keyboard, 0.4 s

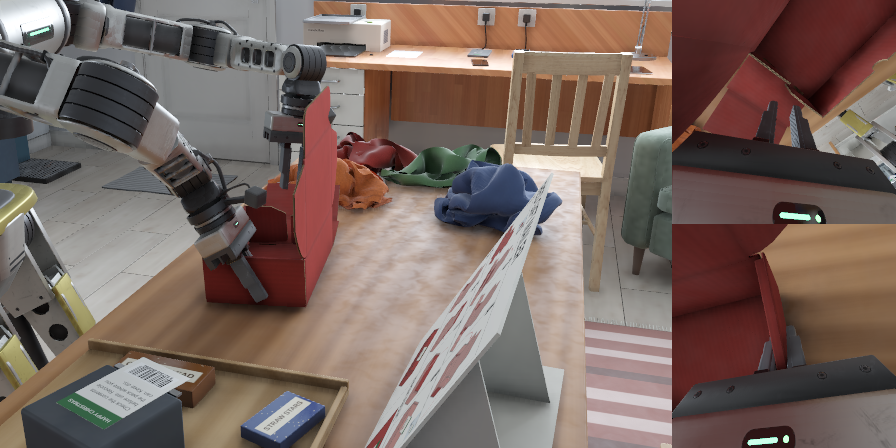R -111 508 1055, 50 86 -8, -16 0 -99, 9. L -75 419 1313, -11 99 -10, -93 -14 -33, 19. Base. Camera 534, 0 35 93, 100 -1 0

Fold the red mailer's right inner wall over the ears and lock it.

R> a31 f1 s62 e4 x9 L> d6 s2 k2 q14 j3 x17
